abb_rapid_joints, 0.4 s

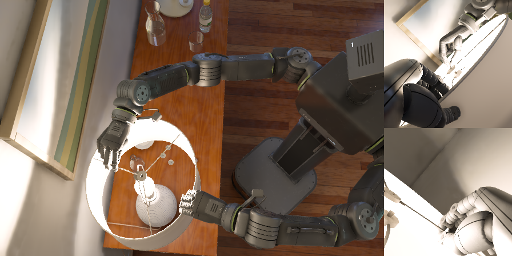R joints 96 36 -51 46 100 -48 -30, 747 -277 678, 60 39 -70, 62 33 72, 0, tips 13 38 103, 20 43 104, 4 42 104, -9 36 47, -18 35 42. L joints 107 8 -71 47 114 -54 -26, 649 -82 672, 24 -45 -86, -37 78 -51, 0, tips 13 -34 103, 17 -48 105, 4 -46 104, -11 -50 102, -23 -58 92. Torso joints 943. Camera 743 23 1554, -24 -27 -93, -76 65 1
T_ROB_R: MoveAbsJ [95.9,36.0,-50.8,45.6,100.1,-48.1,-30.2], vmax, fine, tool0;
T_ROB_R: g_MoveTo 0.0;
T_ROB_R: Set_thumb [13.0,37.7,103.0];
T_ROB_R: Set_index [19.7,43.4,104.2];
T_ROB_R: Set_middle [4.3,42.3,103.7];
T_ROB_R: Set_ring [-8.6,36.3,46.9];
T_ROB_R: Set_little [-18.4,35.0,42.4];
T_ROB_L: MoveAbsJ [107.4,8.4,-70.8,47.0,113.6,-54.0,-25.9], vmax, fine, tool0;
T_ROB_L: g_MoveTo 0.2;
T_ROB_L: Set_thumb [13.3,-33.9,103.2];
T_ROB_L: Set_index [17.5,-47.7,104.7];
T_ROB_L: Set_middle [3.6,-45.8,104.5];
T_ROB_L: Set_ring [-10.8,-50.1,102.1];
T_ROB_L: Set_little [-23.2,-58.1,92.0];
Set_torso [943.2];

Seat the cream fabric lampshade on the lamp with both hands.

T_ROB_R: MoveAbsJ [96.1,35.5,-50.3,43.9,100.6,-48.6,-31.8], vmax, fine, tool0;
T_ROB_R: Set_thumb [13.5,48.2,98.5];
T_ROB_R: Set_index [18.0,36.7,101.4];
T_ROB_R: Set_middle [4.3,38.2,101.5];
T_ROB_R: Set_ring [-8.7,36.5,46.8];
T_ROB_R: Set_little [-17.8,34.2,43.0];
T_ROB_L: MoveAbsJ [107.3,7.4,-70.6,45.5,113.7,-54.0,-26.5], vmax, fine, tool0;
T_ROB_L: g_MoveTo 0.0;
T_ROB_L: Set_thumb [13.5,-44.3,99.1];
T_ROB_L: Set_index [16.8,-41.8,102.8];
T_ROB_L: Set_middle [3.3,-44.2,103.4];
T_ROB_L: Set_ring [-10.1,-48.7,101.1];
T_ROB_L: Set_little [-23.0,-56.2,91.9];
